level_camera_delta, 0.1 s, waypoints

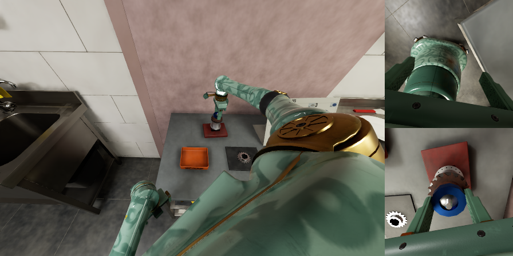R 159 536 615, 0 100 -1, -12 1 99, 51. L -150 652 120, 0 100 0, 73 0 69, 110. Base. Camera 696, 0 73 68, 100 0 0

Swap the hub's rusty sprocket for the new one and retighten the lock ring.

R499500500500419500490 L500499500 B500500500
